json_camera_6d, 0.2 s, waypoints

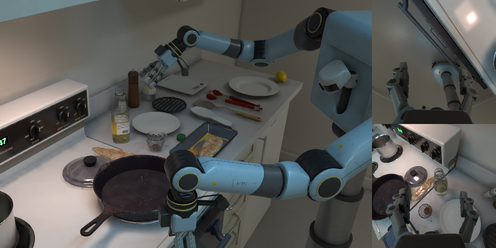R -157 -160 1489, -72 70 4, -29 -35 89, 104. L -16 296 916, -5 88 47, -26 -47 85, 104. Camera 824, 5 -88 -47
{"right": {"position": [-0.157, -0.160, 1.489], "rotation": [-0.635, -0.623, -0.458, -0.293, -0.355, 0.888], "gripper": 0.104}, "left": {"position": [-0.016, 0.296, 0.916], "rotation": [-0.965, 0.079, -0.249, -0.256, -0.469, 0.845], "gripper": 0.104}}

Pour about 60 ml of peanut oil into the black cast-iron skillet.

{"right": {"position": [-0.181, -0.093, 1.536], "rotation": [-0.559, -0.643, -0.525, -0.253, -0.470, 0.845], "gripper": 0.104}, "left": {"position": [-0.016, 0.296, 0.916], "rotation": [-0.965, 0.079, -0.249, -0.256, -0.470, 0.845], "gripper": 0.104}}
